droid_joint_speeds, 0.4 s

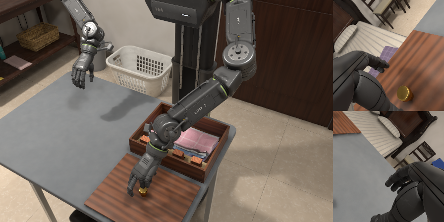R joints 69 75 -111 134 2 -50 87, 411 -239 152, 17 3 -99, 97 17 17, 53, tips 12 6 105, 18 72 105, 3 72 105, -11 72 102, -24 74 92. L joints 68 29 -97 58 61 -31 32, 660 181 77, 0 0 -100, -97 26 0, 81, tips 13 11 103, 20 -89 104, 6 -89 105, -9 -34 56, -18 -32 52. Torso joints 873. Base. Camera 1095 508 848, -66 -37 -66, -49 87 0

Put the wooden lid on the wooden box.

[0.00, 0.00, 0.00, 0.00, 0.00, 0.00, 0.00, 0.35, 0.000, 0.000, 0.000, 0.000, 0.000, 0.000, 0.000, 0.000, 0.000, 0.000, 0.000, 0.000, 0.000, 0.000, 0.000, -0.03, -0.02, 0.00, -0.05, 0.01, 0.03, -0.03, 0.34, 0.000, -0.046, 0.003, 0.000, 0.049, 0.002, 0.000, 0.046, 0.000, 0.000, 0.000, 0.000, 0.000, -0.003, -0.004, 0.000, 0.000, 0.000, 0.000]
